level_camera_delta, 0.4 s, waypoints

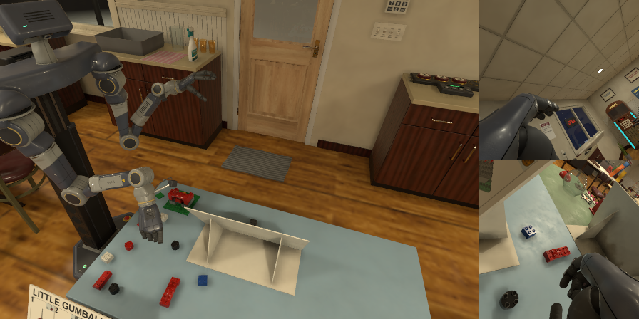R -276 846 613, -1 100 2, 36 2 -93, 13, tips 17 27 106, 17 66 107, 6 43 74, -10 40 66, -22 40 59. L -130 507 1181, 92 37 -7, -37 93 3, 96, tips 15 12 123, 21 -106 124, 4 -106 125, -13 -107 122, -28 -104 102. Base. Camera 955, 2 61 79, 100 -3 0

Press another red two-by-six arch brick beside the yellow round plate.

R512497469500483500501t500500500i500500500m500500500r500500500l500500500 L500500501 B500500500
